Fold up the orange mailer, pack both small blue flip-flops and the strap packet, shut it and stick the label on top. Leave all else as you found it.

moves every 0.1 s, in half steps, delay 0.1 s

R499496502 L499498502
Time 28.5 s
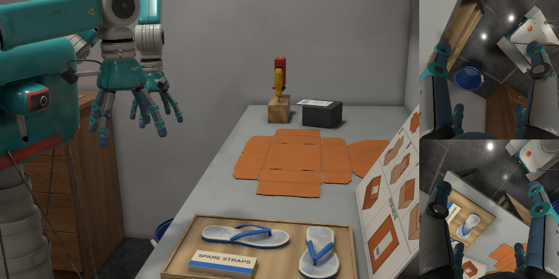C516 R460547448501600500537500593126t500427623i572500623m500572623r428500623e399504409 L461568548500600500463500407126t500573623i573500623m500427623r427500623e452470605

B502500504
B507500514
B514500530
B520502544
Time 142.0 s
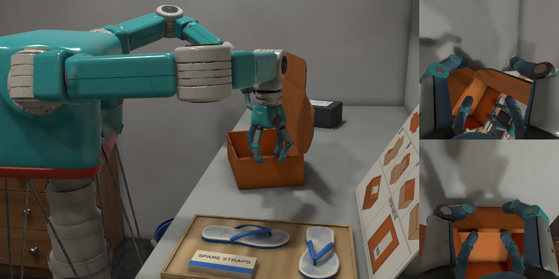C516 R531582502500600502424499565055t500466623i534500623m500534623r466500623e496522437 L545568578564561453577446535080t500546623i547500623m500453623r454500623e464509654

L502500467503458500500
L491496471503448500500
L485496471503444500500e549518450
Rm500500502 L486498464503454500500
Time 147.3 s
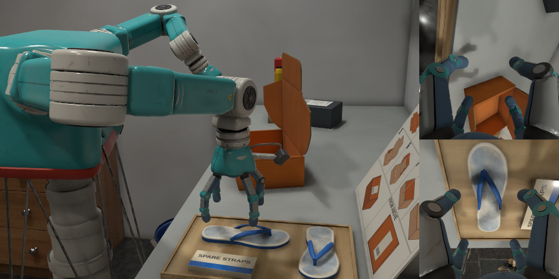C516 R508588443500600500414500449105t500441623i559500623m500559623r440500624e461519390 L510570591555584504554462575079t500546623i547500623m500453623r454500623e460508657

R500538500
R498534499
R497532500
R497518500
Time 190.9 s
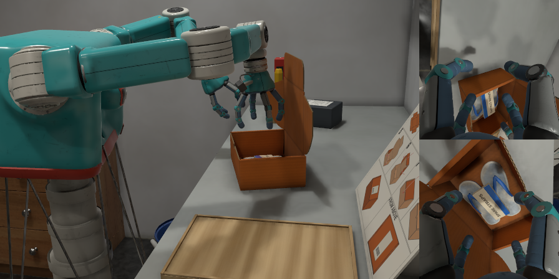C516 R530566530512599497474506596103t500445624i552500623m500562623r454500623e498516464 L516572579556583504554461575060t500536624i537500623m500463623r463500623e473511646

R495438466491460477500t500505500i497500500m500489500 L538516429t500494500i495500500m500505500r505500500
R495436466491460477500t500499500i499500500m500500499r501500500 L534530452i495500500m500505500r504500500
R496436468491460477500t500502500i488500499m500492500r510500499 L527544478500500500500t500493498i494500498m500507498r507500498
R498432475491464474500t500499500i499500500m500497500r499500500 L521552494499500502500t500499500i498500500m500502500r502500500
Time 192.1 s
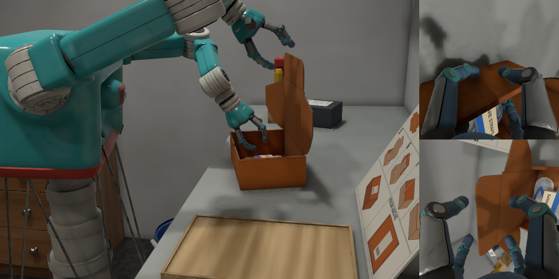C516 R541525524573568504448552568079t500453623i546500623m500546623r454500623e492494450 L531593564555584503555461574040t500527623i527500623m500474623r474500623e486526629

Re500500503
R498496499
L498496499
Lt500495500i496500500m500504500r504500500
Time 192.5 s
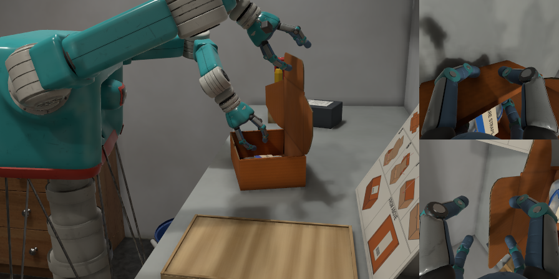C516 R548526525576565504450554568079t500453623i546500623m500546623r454500623e493495451 L531593564555584503555461574040t500527623i527500623m500474623r474500623e486526629

Lt500494500m500505500
Lt500494500i495500500m500505500r504500500
Lt500494500i495500500m500505500r505500500
Lt500494500i495500500m500505500
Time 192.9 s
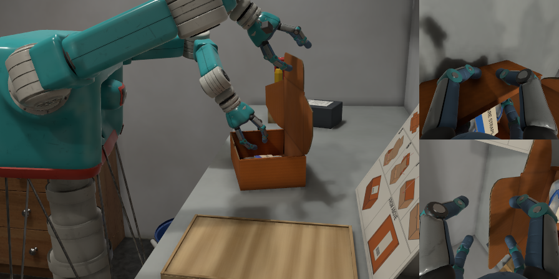C516 R548526525575565504450554568079t500453623i546500623m500546623r454500623e493495451 L531593564555584503555461574031t500521623i523500623m500477623r477500623e486526629

Lt500494500i495500500m500505500r505500500
Lt500499499i495500500m500505500r505500500
Lt500500499i495500500m500505500r505500500
Li495500500m500505500r505500500
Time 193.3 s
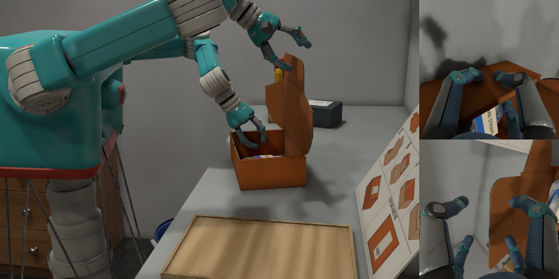C516 R548526525575565504450554568079t500453623i546500623m500546623r454500623e493495451 L532593564555584504555461574021t500517624i518500623m500483623r482500623e486526629

Li499500500m500506500r505500500
R497496500 Lm500506500r505500500
Li501500499m500501499r503500500
Lt500490495i484500492m500515491r514500492
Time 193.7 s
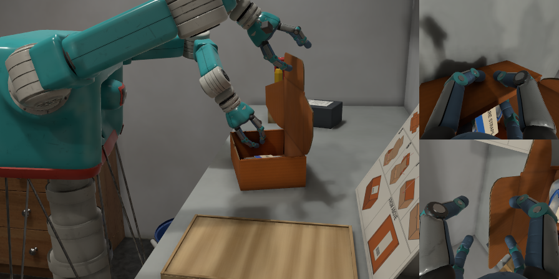C516 R548526525575565504450554568079t500453623i546500623m500546623r454500623e493495451 L531593564555584503555461574017t500518623i517500624m500487624r487500624e486526629

Lt500481489i471500481m500527480r526500481
R499502502 Lt500475484i463500472m500534471r533500472
R504522501501500496500 Lt500478485m500532473r531500474
R511544502501500493500
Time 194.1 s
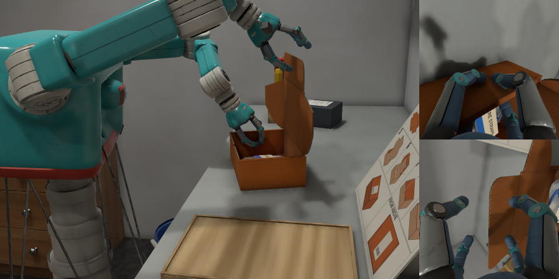C516 R548526525575565504450554568079t500453623i546500623m500546623r454500623e493495451 L531593564555584503555461574010t500514621i514500622m500490622r490500622e486526629

R511552502499500492500
R503546503499502492500 L499496502500500500500t500479486
R477534502501500490500
R454520497501500487500
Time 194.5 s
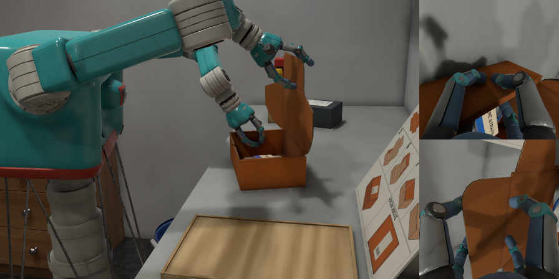C516 R550538525580560504454557568079t500453623i546500623m500546623r454500623e495501452 L531593564554584503555461574010t500513621i514500622m500490622r490500622e486526629

R446514495500500484500 L498496499
R444516497500500482500
R447518497500500482500
R452518498501500480500
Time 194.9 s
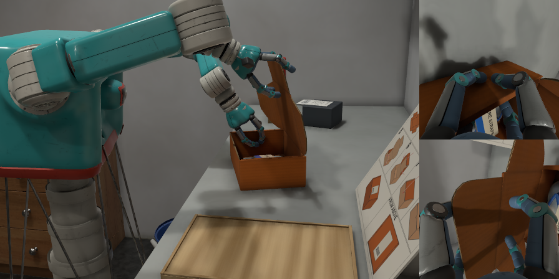C516 R539541525587549505461562569080t500453623i546500623m500546623r453500623e495503450 L532593564554584503555461574010t500513621i514500622m500490622r490500622e486526629

R476510497500500476500
R500504500499500470500t500501499e503508518
R511500499502502467500
R511502499502500467500
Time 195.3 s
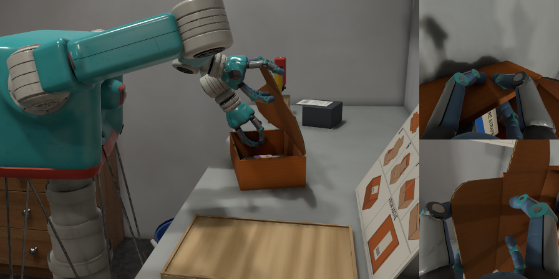C516 R536543525595531505474567569080t500453623i546500623m500546623r452500623e496505452 L532593564554584503555461574010t500513621i514500622m500490622r490500622e486526629

R513506501499500467500
R513510501499500467500 Li465499472m500531474r531499474
R514520499499500467500t500501501r503500501
R517530499499500470500
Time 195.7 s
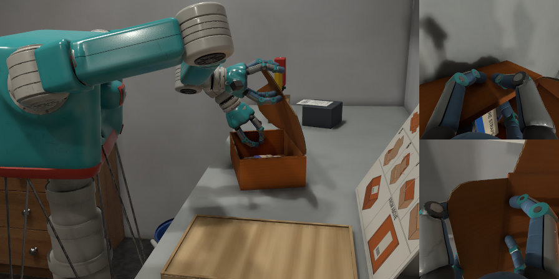C516 R538543525600507506491570571080t500453622i546500623m500547623r451500623e497508456 L531593564555584503555461574010t500513621i514500622m500490622r490500622e486526629

R521540500499500480500r505500501
R518546500r506500501e503530521
R500544497497502503500r506500501
R481542497497502513500t500501500r506500500
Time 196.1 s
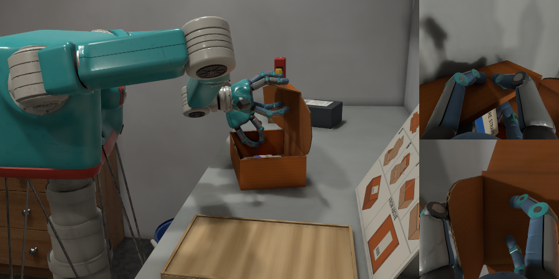C516 R541551525600496506498570571080t500453623i546500623m500547623r452500623e498515460 L532593564554584503555461574010t500513621i514500622m500490622r490500622e486526629

R480542496497502519500
R489542498497502521500r507500500 Li465499472m500531475r531499474
R496530499497502516500t500502500
R498514496496500510500t500502500r509500500
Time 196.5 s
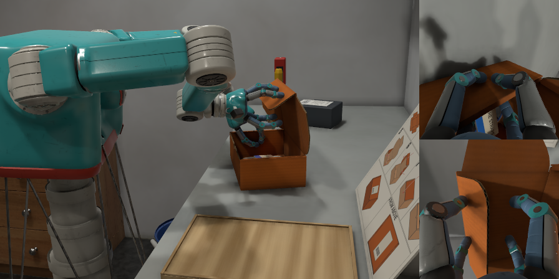C516 R537559525600508505490570571080t500453623i546500623m500547623r450500623e498518460 L531593564554584503555461574010t500513621i514500622m500490622r490500622e486526629

R491488477496500510500t500504500i495500500m500495500r505500500 Li465499472r531499474
R484470454498502514500t500507499i490500499m500490499r509500499 Li465499471r531499474
R483466437498502514500 Li465499471r531499474
R484474427499500513500t500505499i493500499m500493499r507500499 L499498502500500500500i465499471r531499474
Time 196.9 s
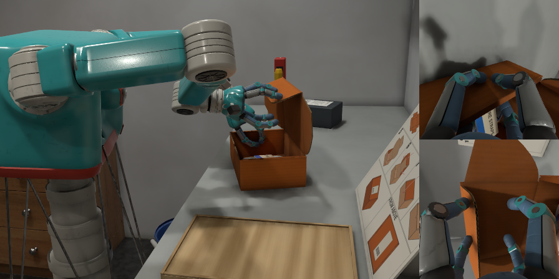C516 R535556518599516505485570570070t500457623i541500623m500541623r454500623e498515454 L532593564554584503555461574010t500513621i514500622m500490622r490500622e486526629

R483478422501500511500t500504500i496500500m500496500r505500500e482466420 L499498502i465499471r531498474
R483480419499502510500t500496501i507500501m500507501r500500501 Li465498471m500531476r531498474
R485482420499502510500t500493501i510500501m500510501r496500501 Li465498471r531498474
R485482426499500510500 Li465498471r531498474
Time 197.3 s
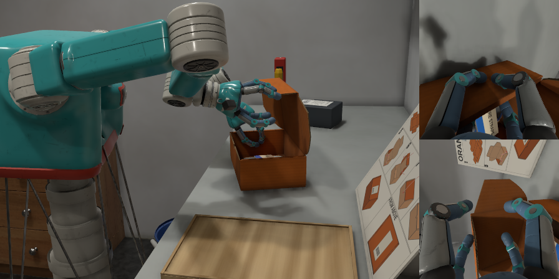C516 R532552501597524505479568570067t500459623i539500623m500539623r456500623e494508436 L532593564554584503555462574010t500513621i514500622m500490622r490500622e486526629

R490488454t500496500r497500500 Li465498471r531498474
Rr499500500 Li465498471r531498474
Li465498471r531498474
R499496502500502500500 Li465498471r531498474
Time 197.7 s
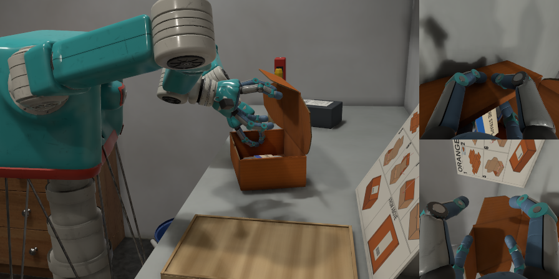C516 R530550493596527506477568569079t500454623i546500623m500546623r453500624e489505425 L531593564554584503555462574010t500513621i514500622m500490622r490500622e486526629

R497496500 Li465498471r531498474
Li465498471r531498474
R500500497499498502500 Li465498471m501530476r531498474
R502508489496486505500 L498498499i465498471r531498474
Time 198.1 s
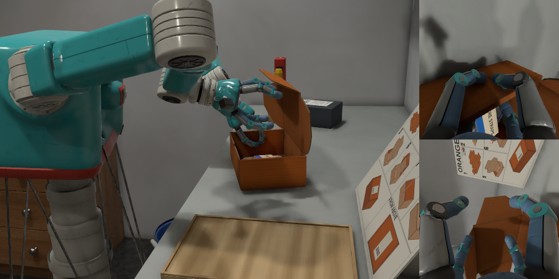C516 R530550493596528505477568570079t500453623i546500623m500546623r453500624e490505425 L532593564554584503555462574010t500513621i514500622m500490622r490500622e486526629

R504516477495472509500 L498500499i465498471m501531476r531498474
R505520473494468510500 L498502499i465498471r531498474
R507522474494466510500e450488433 L498504499i465498471m501530476r531498474
R505522476494466510500 Li465498471r531498474
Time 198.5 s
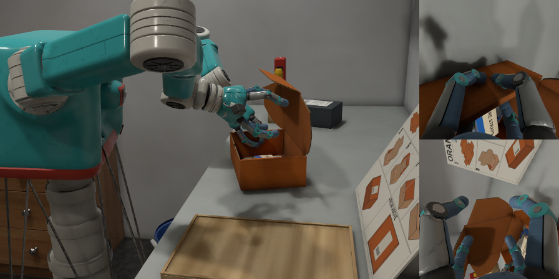C516 R531554489591534522460569560079t500453623i546500623m500546623r453500624e483504414 L532594564554584503555461574010t500513621i514500622m500490622r490500622e486526629

R507520474494466510500 Li465498471m501530477r531498474
R507522474494466510500 Li465498471m501530477r531498474
R508520475494466510500 Li465498471m501530477r531498474
R508520478494468510500 Li465498471m501530477r531497474
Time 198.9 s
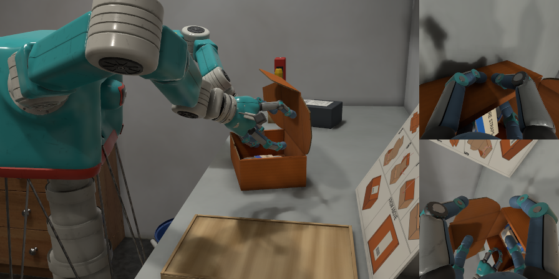C516 R533559484582541540444569545079t500453623i546500623m500546623r453500624e472503401 L532594564555584503555461574010t500513621i514500622m500490622r490500622e486526629

R510520482494470510500 Li465498471m501530477r531497474
R518522489495472509500 Li465498471m501530477r531497474
R524524500496476507500 Li465498471m501530477r531497474
R534524522496484505500 Li465497471m501530477r531497474
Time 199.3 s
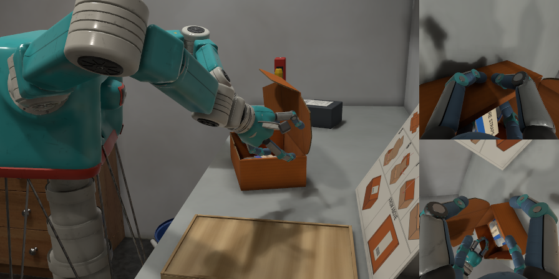C516 R536565481566549556429566525079t500453623i546500623m500546623r453500624e467502397 L532594564555584503555461574010t500513621i514500622m500490622r490500622e486526629

R544520541 Li465497470m501530477r531497474
R545510549500502500500 Li465497470m501530477r531497474
R537500548 Li465497470m501530477r531497474
R532494546500504500500 Li465497470m501530477r531497474
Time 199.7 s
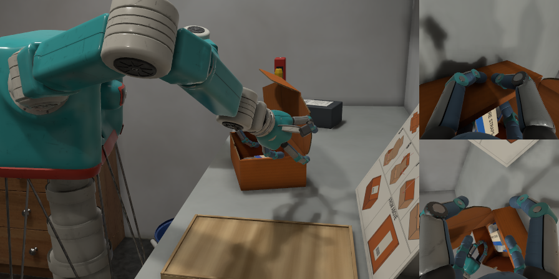C516 R545570490563551558427565522079t500453623i546500623m500546623r453500624e476504405 L532594564555584503555461574010t500513621i514500622m500490622r490500622e486526629

R529492543500506500500 Li465497470m501530477r531497474
R518496537501514498500 Li465497470m501530477r531497474
R506496529501524498500 Li465497470m501530477r531497474
R494498522503530500500 Li465497470m501530477r531497474
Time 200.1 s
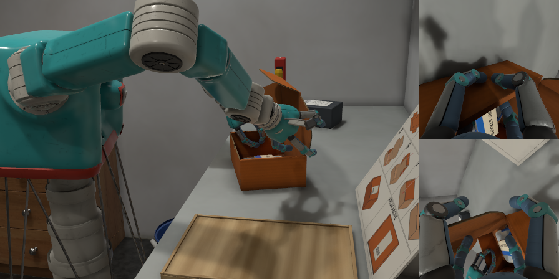C516 R550569498568551553429565528079t500453623i546500623m500546623r453500624e483504414 L532594564555584503555461574010t500513621i514500622m500490622r490500622e486526629

R490498518503534500500 Li465497470m501530477r531497474
R487498515503536500500e521498540 Li465497470m501530477r531497474
R484498518503536500500 Li464497470m501530477r531497474
R484498521501534498500r500500499 L497504500i464497470m501530477r531497474
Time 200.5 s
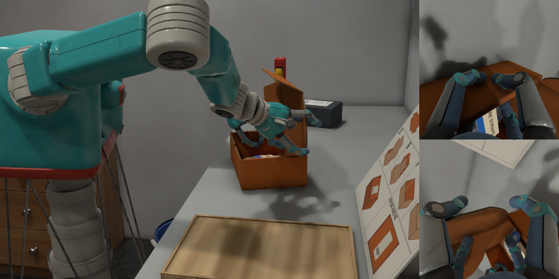C516 R549569501579550536439564547081t500452623i546500623m500546623r453500623e488504422 L532594564555584503555461574010t500513621i514500622m500490622r490500622e486526629

R485500527501530498500 Li464497470m501530478r530497475
R486500538500520500500t500502500 Li464497470m501530478r530497475
R485502551499510502500t500503500 Li464497470m501529478r530497475
R474500549 Li464497470m501529478r530497475
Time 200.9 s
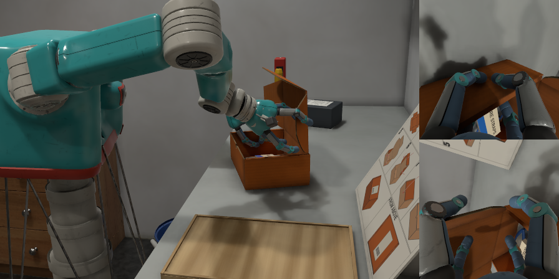C516 R546569506585549521449563559082t500451623i546500623m500546623r453500623e492506432 L532594564555584504554461574010t500514621i514500622m500490622r490500622e486526629

R460502540498496499500t500503501 Li464497469m501530477r530497475
R457502537498490499500t500503501r500500501 Li464497469m501530477r530497475
R464502535497488500500 Li465497470m501530477r530497475
R479500524t500504500 Li465497470m501530477r530497475
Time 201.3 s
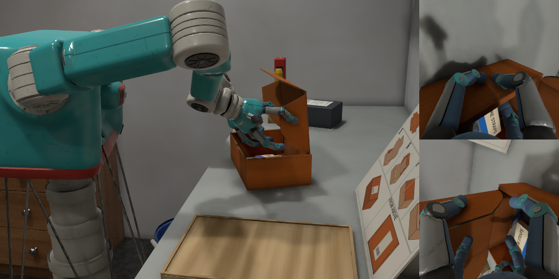C516 R538570515584549523448563557081t500452624i546500623m500546623r453500623e495507440 L532594564555584504554461575010t500514621i514500622m500490622r490500622e486526629

R490498505500494500500 Li465497470m501530477r530497475
R491498468499482502500t500505499 Li465497470m501530477r530497475
R488500431497470500500e466478402 Li465497469m501530477r530497475
R487498414497464500500e449480382 Li465497469m501530477r530497475
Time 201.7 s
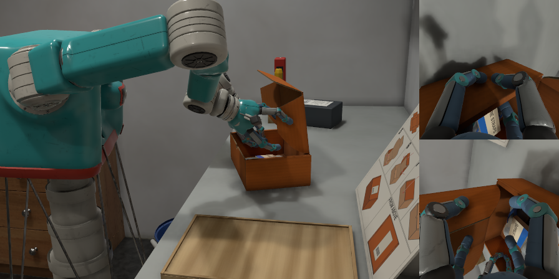C516 R536570512581550531442564551078t500454623i546500623m500546623r453500624e494506436 L532594564555584503554462575010t500513621i514500622m500490622r490500622e486526629

R488496416497464500500e439486384 Li465497469m501530477r530497475
R491494413497464500500t500498500e427488386 Li465497469m501530477r530497475
R493490414497464500500 Li465497469m501530477r530497475
R494488415499464502500 Li464497469m501530477r530497475
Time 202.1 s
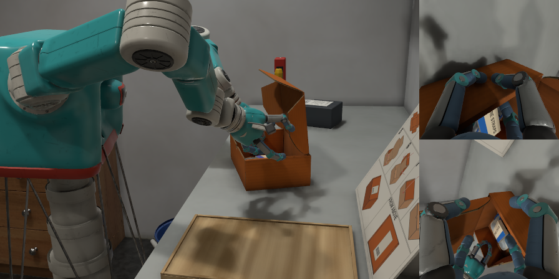C516 R534570494571550550431565532077t500456623i546500623m500546623r453500624e481503411 L532594564555584503554461574010t500513621i514500622m500490622r490500622e486526629

R496488425499468502500 Li464497469m501530477r530497475
R497492452499480502500 Li464497469m501530477r530497475
Li464497469m501530477r530496475
Li464497469m501530477r530496475
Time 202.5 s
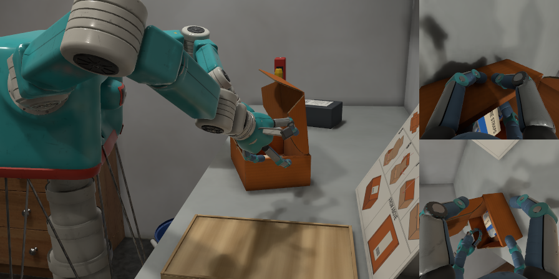C516 R533568480560551562426565517079t500454623i546500623m500546623r453500624e466502397 L532594564555584504554461574010t500513621i514500622m500490622r490500622e486526629

R499498502 Li464497469m501530477r530496475
R500498500502500501500 Lt500484490i471498479m501523484r524498483
R511494502505500512500 Lt500494497i489499494m500509495r509499495
R521490503512502526500 Lt500501500i501500500m500499500r499500500
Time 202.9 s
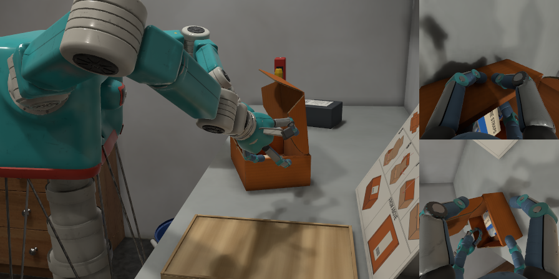C516 R533568481558552562425564517079t500454623i546500623m500546623r453500624e466502397 L532594564555584504554461574011t500514621i514500622m500490622r490500622e486526629

R526488504515502532500 Lt500502500i502500500m500498500r498500500
R526488504515500532500 Lt500503500i503500500m500497500r497500500
R526486504513500530500 Lt500503500i504500500m500496500r497500500
R526486504513502530500 L496498499t500514501i514500500m500483500r484500500
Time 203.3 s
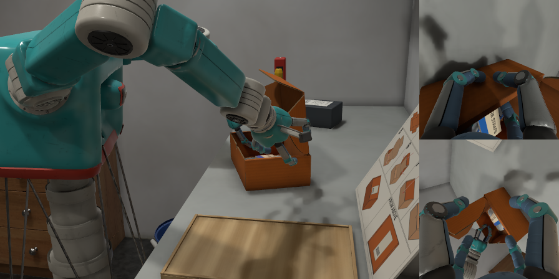C516 R539566482546558568412542523079t500454623i546500623m500546623r453500624e470496402 L531594564554584503555461574017t500517622i516500622m500487623r487500622e486526629

R526486504516502530500 L483468498500498500500t500525501i525500500m500471499r476500501
R526488504516502530500 L470436498500496500500t500530500i527500500m500468499r471500501
R524488503515502532500 L464422498500494500500t500519500i520500500m500478500r477500500
R526486504513500530500 L465426504497494500500t500508500i511500500r486500500
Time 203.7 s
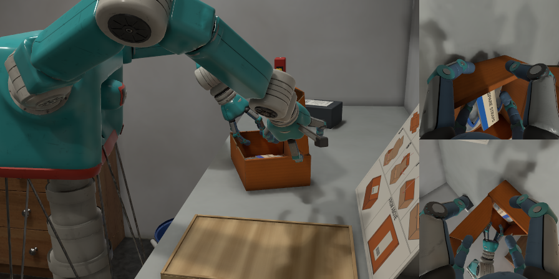C516 R544565483534559573406520527079t500454623i546500623m500546623r453500624e475493409 L528588564554584504554462575062t500539623i536500623m500464623r467500623e486523630

R526488504513500530500e527514526 L469442521489496506500
R524488505513500530500e525524520 L473456537481500510500t500499500
R525488508512500529500e528532519 L477468551474502512500
R526488512510496525500e531526532 L477474560470504513500
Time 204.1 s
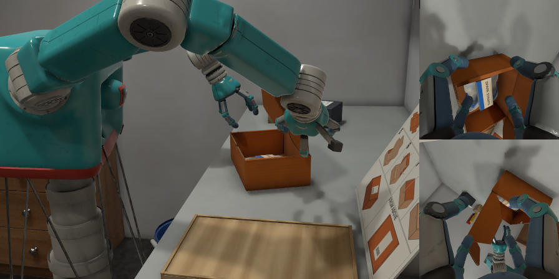C516 R550562484518557580404491528079t500454623i546500623m500546623r453500624e481495415 L521574569550586496554472580080t500547623i546500623m500453623r454500623e480515638

R530484526504490520500e538522551 L479478561468504515500
R531480538499486513500e538520563 L479478561468504515500
R519486527498490506500 L479476561468504515500
L485476556470506513500
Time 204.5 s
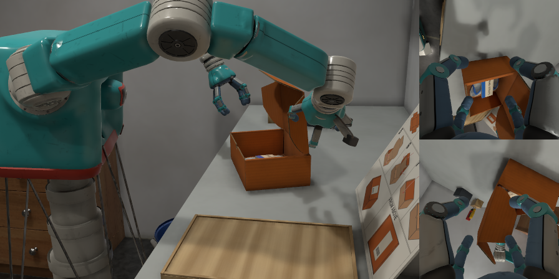C516 R556560489505557582405478521079t500454623i546500623m500546623r453500624e488500426 L517570580541588477557495582080t500547623i546500623m500453623r454500623e462513657

L515480537470512503500
R498498499 L547484519473518492500
L563488513474522488500
L566486510474522488500
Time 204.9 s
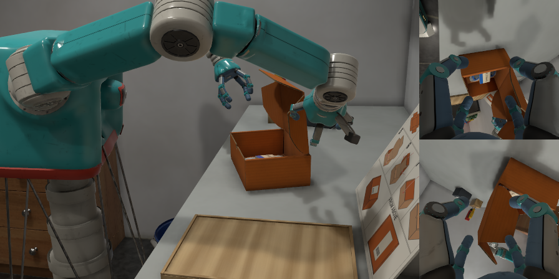C516 R556559490504557582405478520079t500454623i546500623m500546623r453500624e489501428 L522566589536580451566516574080t500547623i546500623m500453623r454500623e450513664

L565484511475520486500
L565484511475520486500
L564486508474522488500e532550485
L564486503476522487500e544548474
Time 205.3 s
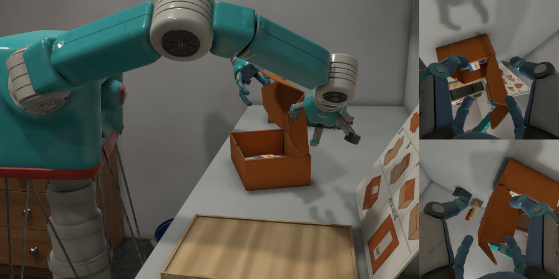C516 R556559490504557582405478520079t500454623i546500623m500546623r453500624e489501427 L536563591533565431578522558080t500547623i546500623m500453623r454500623e454521663

L561482487487524491500e561538458
L553480472498526496500e569520446
L531484477503518497500
R498498499500498500500 L509494492
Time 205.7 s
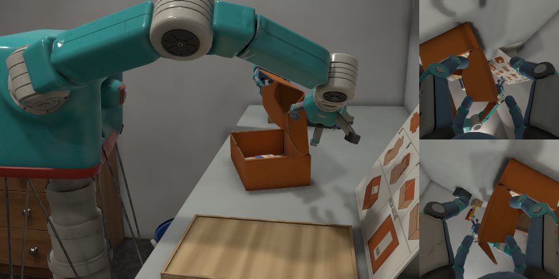C516 R556560490504557582405478520079t500454623i546500623m500546623r453500624e489500427 L549559587522557421588523541080t500547623i546500623m500453623r454500623e467529654

L499496502
hold
R499498504 L500496494
R493496529497494500500e506506511 L501494469502504501500
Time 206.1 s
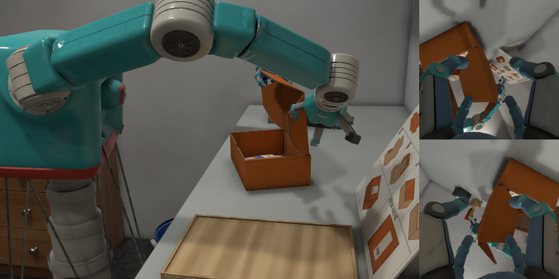C516 R556559490504557582404478520079t500454623i546500623m500546623r453500624e489501428 L549559587522557421589522540080t500547623i546500623m500453623r454500623e469529652

R488492553496486499500e512504529 L500492442504508501500
R487490560493482499500e514500542 L497492434506512500500
R487488560491482498500 L491490437507516501500
R481490558493484499500 L487492439507518501500
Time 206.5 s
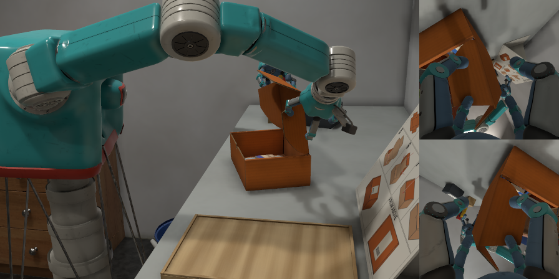C516 R554558501495561579403479510078t500454623i546500623m500546623r453500624e492501433 L549558575516560421591521534080t500547623i546500623m500454623r454500623e473528647

R474496549493484499500t500499500 L484494439508518499500
R457512529495488496500 L463508454507514498500m500499501
R441526507497492492500m500502500 L443522474505510494500m500498501e484500521
R446528495499496483500 L442528487505504486500e473500534
